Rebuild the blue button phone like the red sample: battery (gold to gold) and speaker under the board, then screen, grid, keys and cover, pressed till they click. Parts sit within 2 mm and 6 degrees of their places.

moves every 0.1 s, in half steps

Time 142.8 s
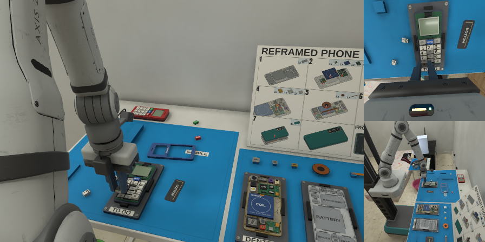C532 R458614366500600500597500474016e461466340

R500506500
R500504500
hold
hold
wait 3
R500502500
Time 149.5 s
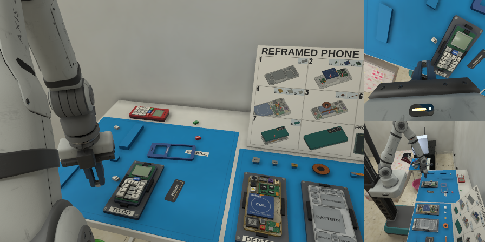C532 R446611369499600500596501529011e453465337

R542500492499408498500
R541500490500408500500
R542500489500408500500
R542502489502410499500
R541506490501422497500
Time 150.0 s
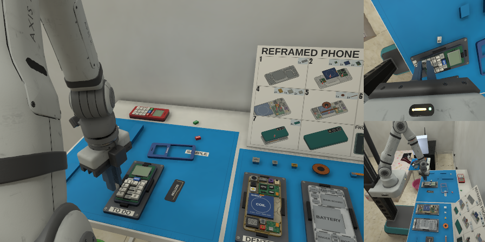C532 R457612367499600500546500589011e460465337

R541508490499438498500
R533512492499464498500
R522514494
R510514497500498500500
R504512500
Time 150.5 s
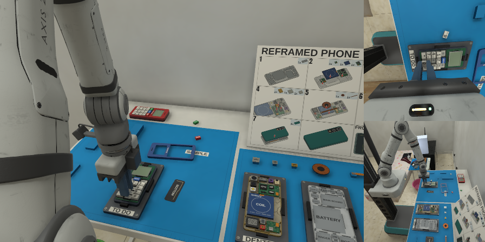C532 R463615365500600499525501597011e464466340

R500508500
R500504500
hold
hold
R500500500
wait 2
R500500500
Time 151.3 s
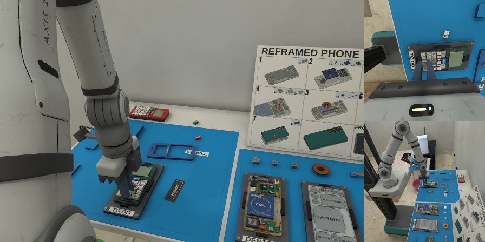C532 R463616365500600499525501597011e464467341

R500504500499500498500
R500508500
R500512500
R500510500
R500508500
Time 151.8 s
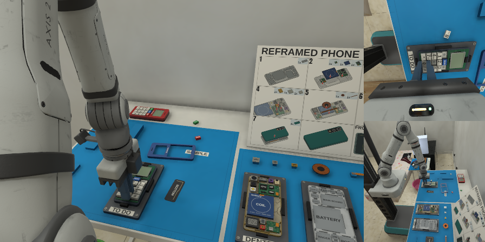C532 R463618365501600499525501597011e464469343

hold
R500502500500500500505
hold
hold
hold
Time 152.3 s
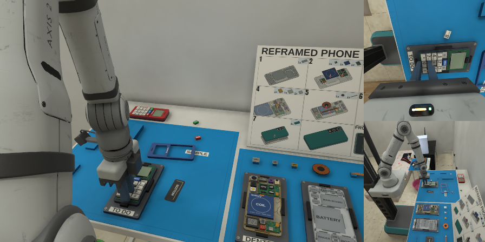C532 R463618365501600499525501597016e464469343

hold
hold
R500486500
R496474505500502500507
R480466526501512502500
R462468550501522502500
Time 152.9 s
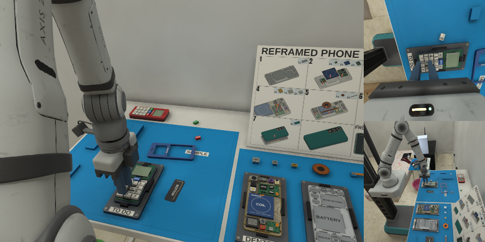C532 R461613369500600499530501595022e463466340

R448480573500532500500
R443496580500538500500
R449512572501534502500
R463520555503526501500
R478526529
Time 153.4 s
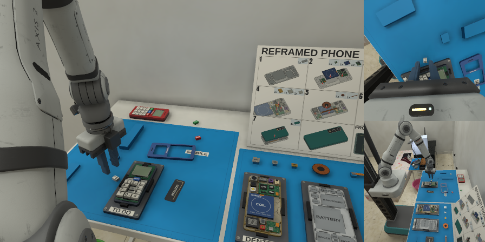C532 R449614385500600500554500584023e456471345

R491526512
R498520504
R500512500
R500506500
R500504500500502500500
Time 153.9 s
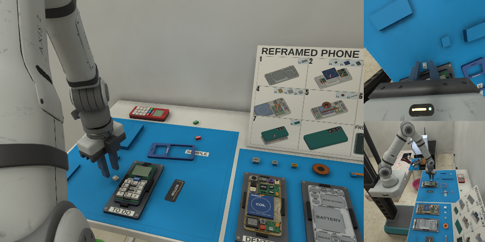C532 R448618387500600500555500584023e454475349

hold
R499500498500500500500
R499500498
hold
hold
R507502496
